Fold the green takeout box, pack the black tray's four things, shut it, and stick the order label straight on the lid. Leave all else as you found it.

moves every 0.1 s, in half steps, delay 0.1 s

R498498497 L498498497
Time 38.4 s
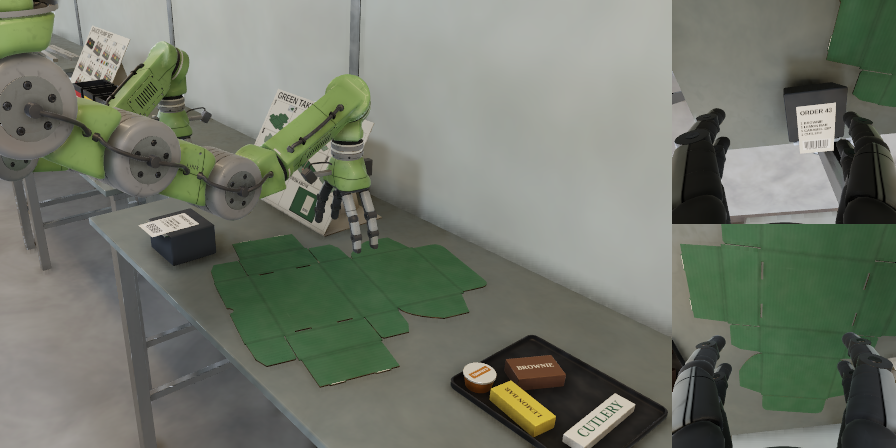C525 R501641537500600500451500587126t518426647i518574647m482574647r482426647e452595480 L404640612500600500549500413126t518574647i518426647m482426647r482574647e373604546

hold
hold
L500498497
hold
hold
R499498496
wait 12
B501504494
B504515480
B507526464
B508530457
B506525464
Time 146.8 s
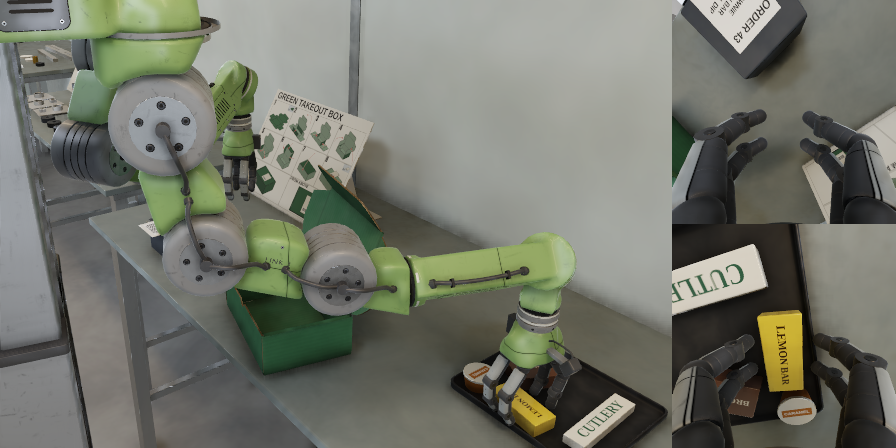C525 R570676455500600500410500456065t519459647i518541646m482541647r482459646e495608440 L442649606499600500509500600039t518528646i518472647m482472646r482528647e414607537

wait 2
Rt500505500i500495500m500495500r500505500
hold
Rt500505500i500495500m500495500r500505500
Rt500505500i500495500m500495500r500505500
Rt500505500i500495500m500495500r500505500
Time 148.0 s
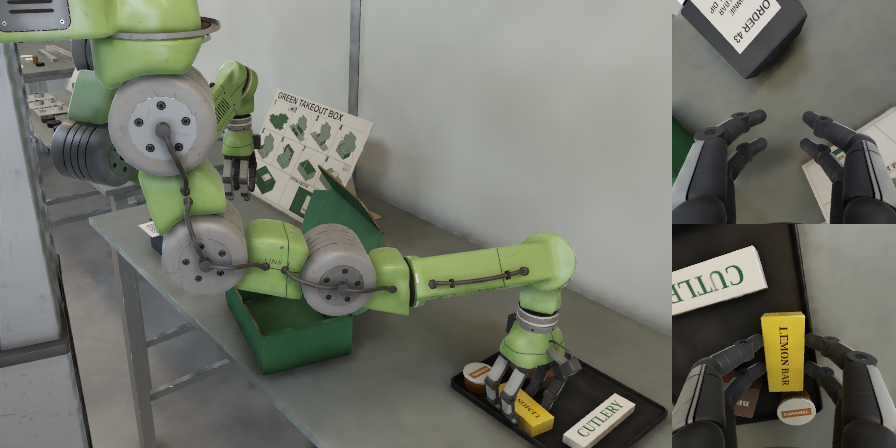C525 R570676455500600500410500456043t519471647i518530647m482530647r482470647e494608440 L442649606499600500509500600039t518528646i518472647m482472646r482528647e414607537

Rt500503499i500496499m500496499r500503499
Rt500507498i500491498m500490498r500507498
Rt500509498i500489497m500487497r500509497
hold
Rm500489498r500509498
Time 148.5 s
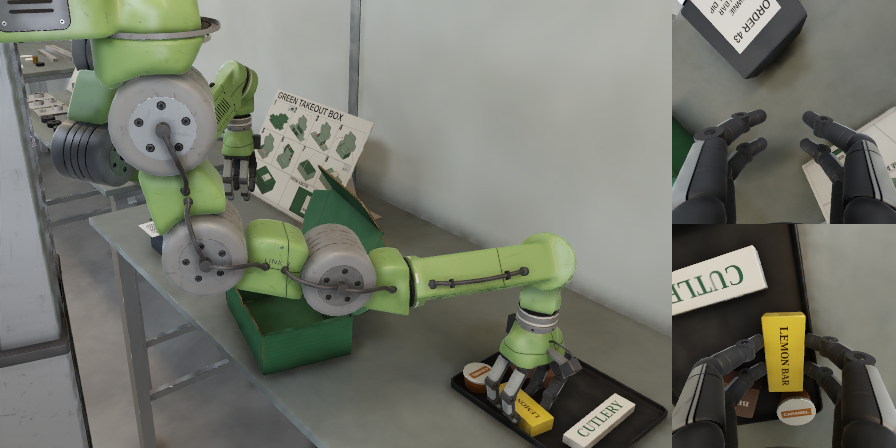C525 R570676455500600500410500456040t519472647i518529646m482529646r482472646e494608440 L442649606499600500509500600039t518528646i518472647m482472646r482528647e414607537

hold
Rm500490498
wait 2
R494450502500502500500
R482408506500508500500
R446412517500520500500
R408448529500532503500
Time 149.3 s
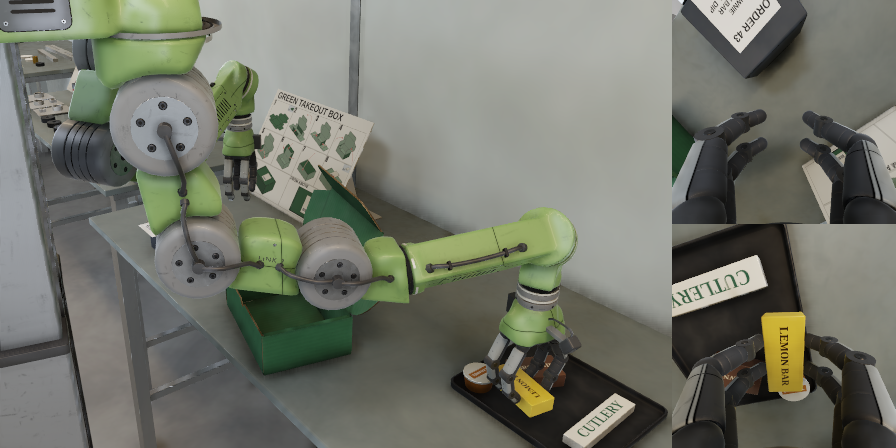C525 R568665456501600500409501459040t519472647i518529646m482529647r482472646e493606440 L442649606499600500510500600039t518528646i518472647m482472646r482528647e414607537

R387472538500540503500
R383484539500544503500e407510497 Le501502502
R382490537500544503500
R381488533500544503500
R380484528501544502500
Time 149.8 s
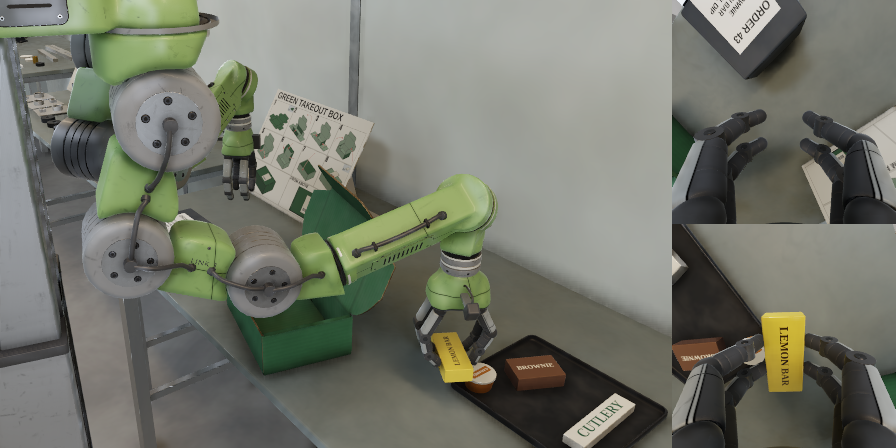C525 R539658465501600500400501495040t519472647i518529646m482529647r482472646e470609439 L442649606499600500510500600039t518528646i518472647m482472646r482528647e414607537

R380478524501544502500
R379476522500544503500
R380474521500544503500
R382476524502544503500
R383478532502546503500
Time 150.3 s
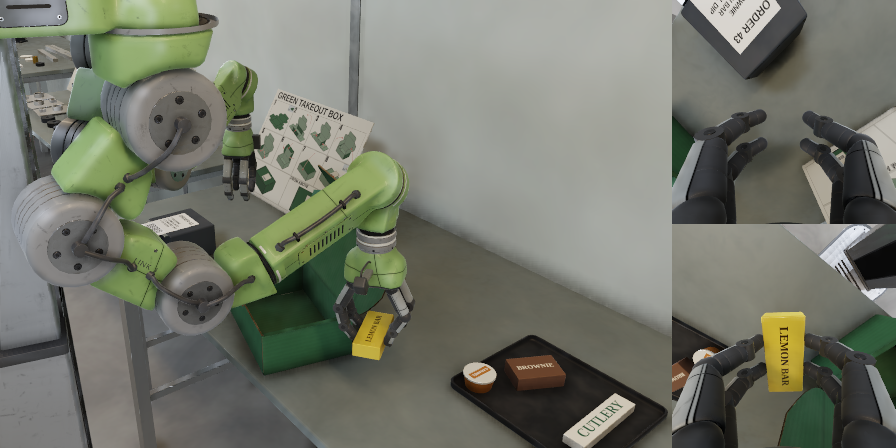C525 R509652471502600500406502534040t519472647i518529646m482529647r482472646e448611431 L442649606499600500510500600039t518528646i518472647m482472646r482528647e414607537

R394484551500548503500
R406492571500548503500
R424500593501548504500
R439506604502546503500
R448508610501544502500
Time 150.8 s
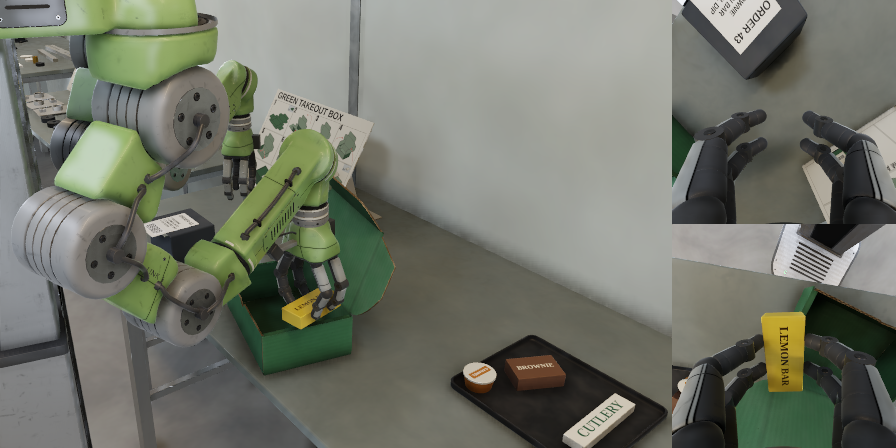C525 R485650489501600499429501570040t519472647i518529646m482529647r482472646e444614427 L442649606499600500510500600039t518528646i518472647m482472646r482528647e414608537

R451508611501544502500
R452508605501542502500
R457506592503536500500
R471502562503524500500
R483500532504514502500
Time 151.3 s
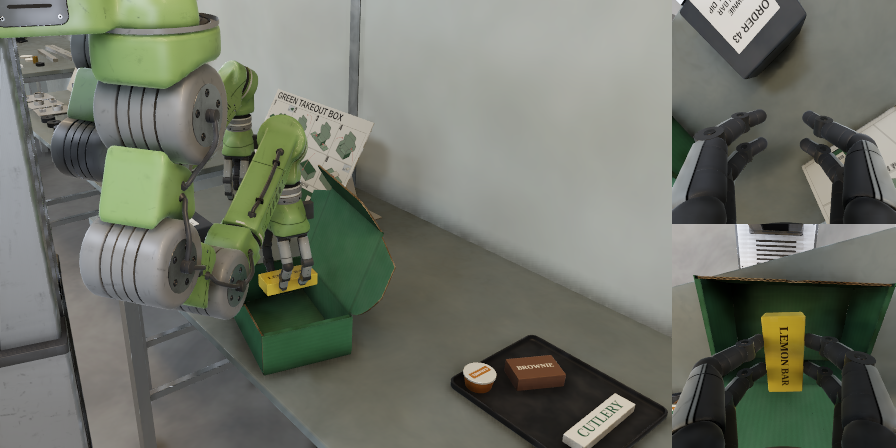C525 R473652516501600499457502590040t519472647i518529646m482529647r482472646e451617446 L442649606499600500510500600039t518528646i518472647m482472646r482528647e414608537

R491500511
hold
R499498498
hold
R499504498
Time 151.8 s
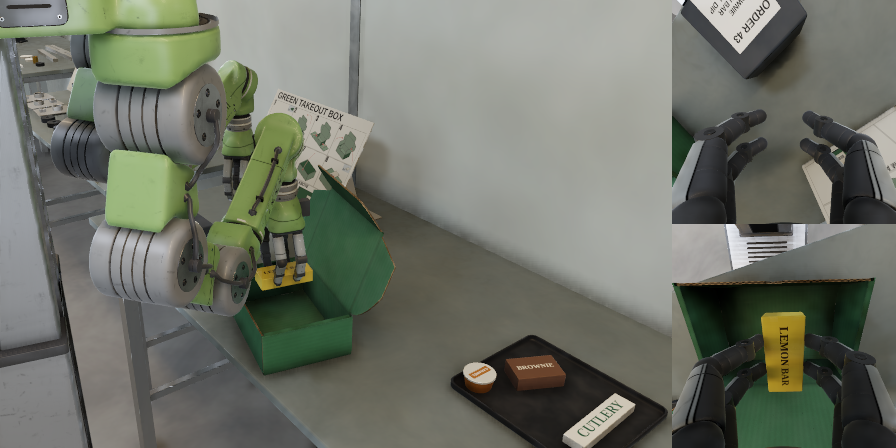C525 R472653518500600500461500592040t519472647i518529646m482529647r482472646e452618449 L442649606499600500510500600039t518528646i518472647m482472646r482528647e414608537

R500528497e497510492
R500554497e497522490 Le500498500
R498570497
R498568497
R499560498
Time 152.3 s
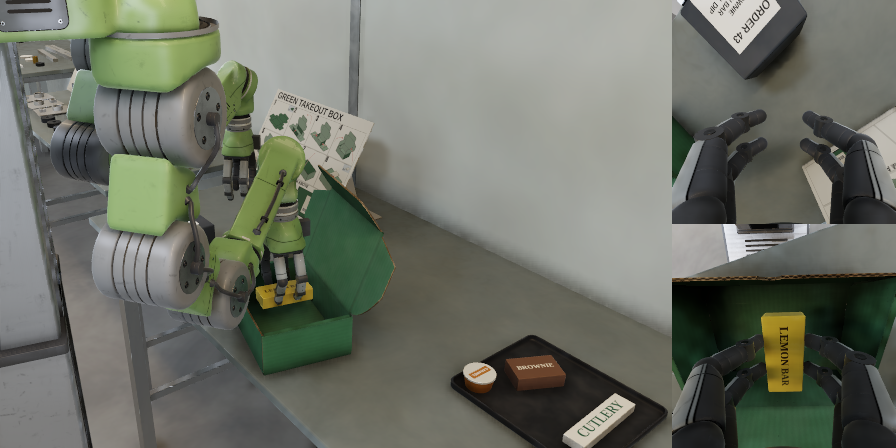C525 R472665518500600500461500592040t519472647i518529646m482529647r482472646e451623448 L442649606499600500509500600039t518528646i518472647m482472646r482528647e414607537

R499552498
R498538497
R498526497
R499514496
hold
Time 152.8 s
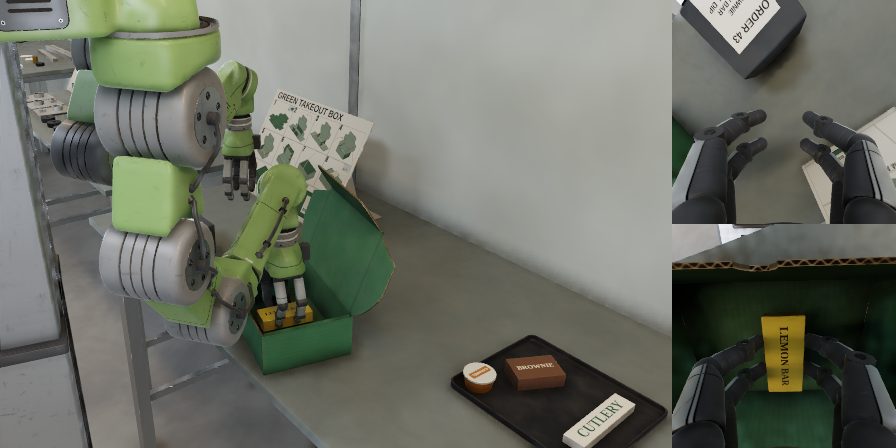C525 R472676519500600500461500592040t519472647i518529646m482529647r482472646e451628446 L442649606499600500509500600039t518528646i518472647m482472646r482528647e414607537

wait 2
R499500498t500504499i500495499m500495499r500505499
Rt500499500i500499500m500499500r500501500
Ri500501500m500501500r500499500
Rt500498500i500502500m500502500r500498500
Rt500498500i500502500m500502500r500498500
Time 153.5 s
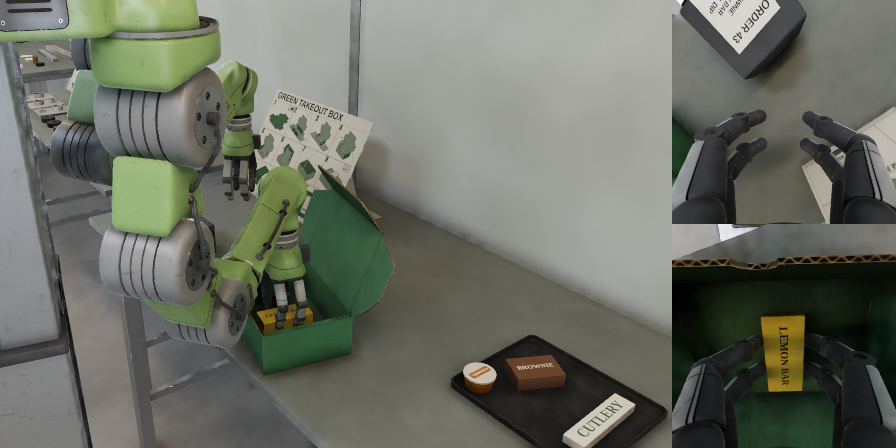C525 R472676518500600500461500592043t519471647i518530646m482530647r482471647e451629446 L442649606499600500509500600039t518528646i518472647m482472646r482528647e414607537

Rt500497500i500503500m500503500r500497500
Rt500492500i500508500m500508500r500492500
Rt500487500i500513500m500513500r500487500
Rt500487500i500513500m500512500r500486500
hold
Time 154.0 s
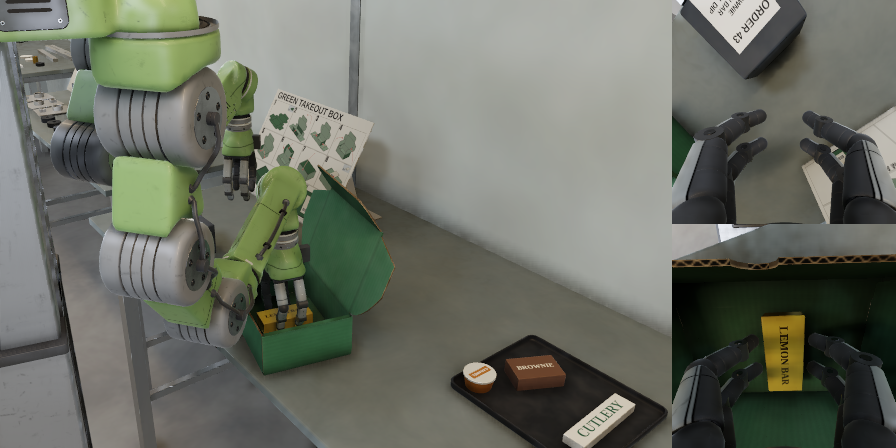C525 R472676519500600500461500592059t519462647i518537647m482538647r482464647e451629446 L442649606499600500509500600039t518528646i518472647m482472646r482528647e414607537

Ri500504500r500495500
Rm500502500
hold
hold
R500470497e500484503
R500420497
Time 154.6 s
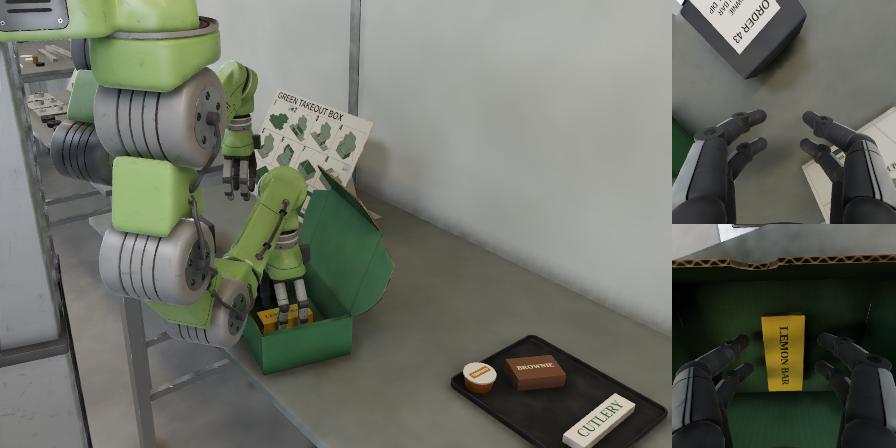C525 R472676518500600500461500592075t519454647i518546647m482546647r482454647e451629446 L442649606499600500509500600039t518528646i518472647m482472646r482528647e414607537

R504388488500494500500
R510390469500482500500
R522414441500464500500
R534450412497446500500
R543476394497434500500
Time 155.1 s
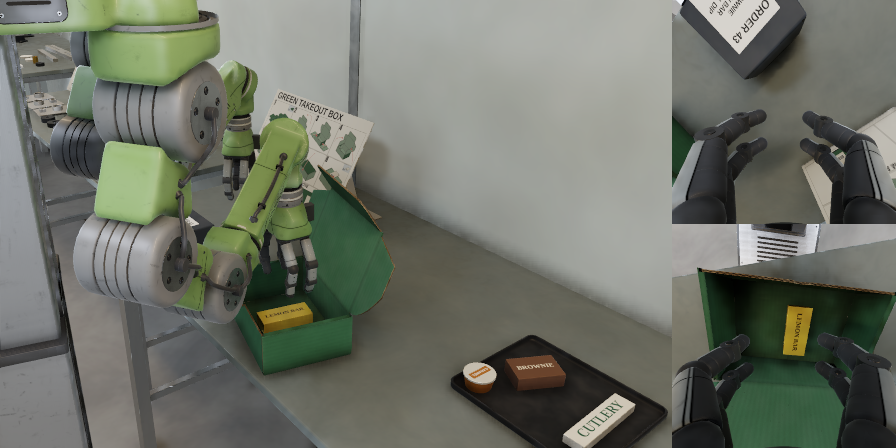C525 R475652510500600501445499583075t519454647i518546647m482546647r482454647e451617443 L442649606500600500510500600039t518528646i518472647m482472646r482528647e414607537

R546484389497430500500
R549486392499430498500
R550488398499430498500
R560490408497430500500e474478477
R575496422497430500500e492492503
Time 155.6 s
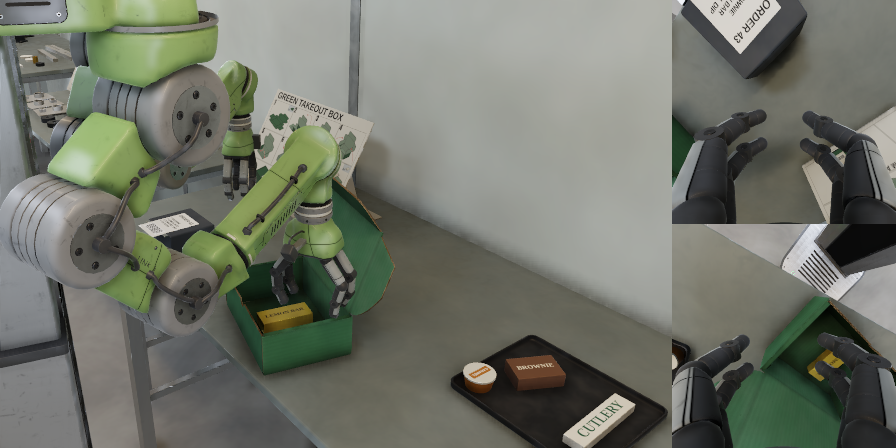C525 R488648483500600501407499536075t519454647i518546647m482546647r482454647e443609426 L442649606500600500510500600039t518528646i518472647m482472646r482528647e414607537

R592502440499430498500e516504523
R607508454499430498500e540506536
R617510464499430498500
R618512470498430497500
R618514476498428497500
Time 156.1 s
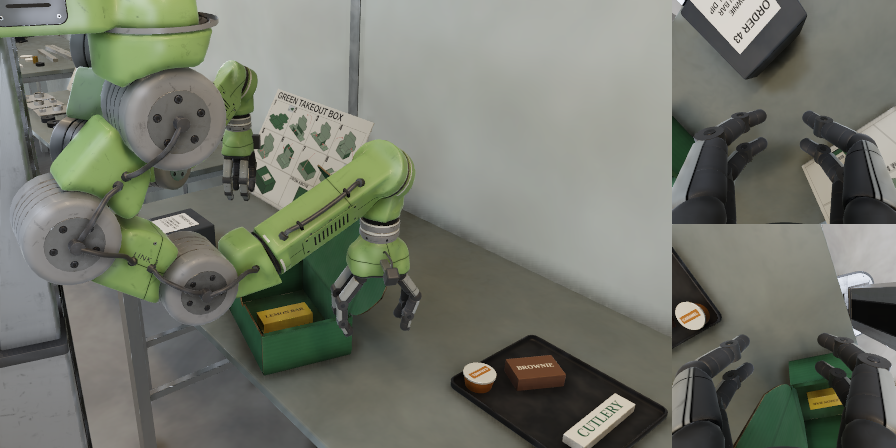C525 R515649471499600501403499474075t519454647i518546647m482546647r482454647e450608432 L442649606500600500509500600039t518528646i518472647m482472646r482528647e414607537

R614514481500428497500
R612512489500430497500
R609512499500430497500
R607512510500430497500
R605512517502430496500
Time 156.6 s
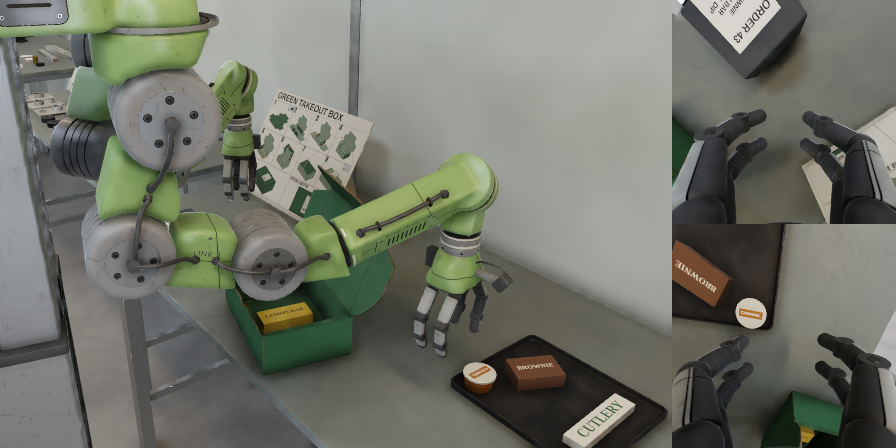C525 R544653468498600499438499421075t519454647i518546647m482546647r482454647e472604440 L442649606500600500509500600039t518528646i518472647m482472646r482528647e414607537

R607512523502430496500
R609512523502430496500
R607512523502432496500
R601510522502438496500
R579508518500450497500
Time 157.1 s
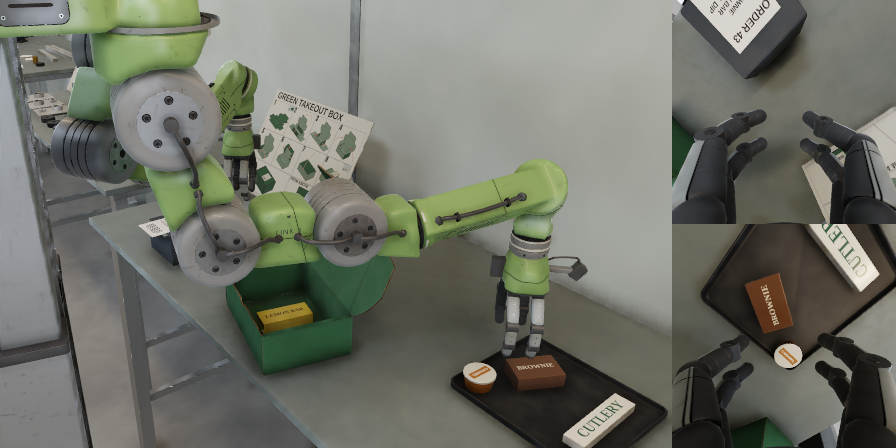C525 R572657474498600500495500400075t519454647i518546647m482546647r482454647e497595448 L442649606499600500509500600039t518528646i518472647m482472646r482528647e414607537

R547502511500470497500
R521500505502486496500
R506498501502494496500
hold
hold
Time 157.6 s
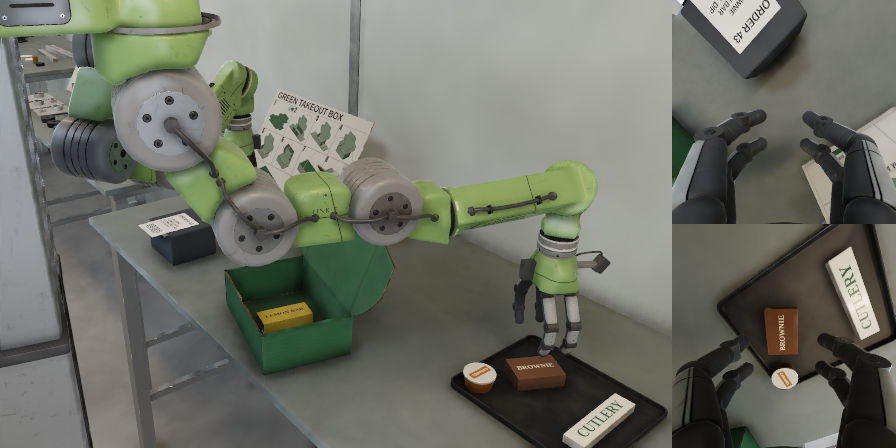C525 R581657477500600500515500401075t519454647i518546647m482546647r482454647e508589451 L442649606500600500509500600039t518528646i518472647m482472646r482528647e414607537

hold
hold
R499534498500502500500
R497566500
R497574500
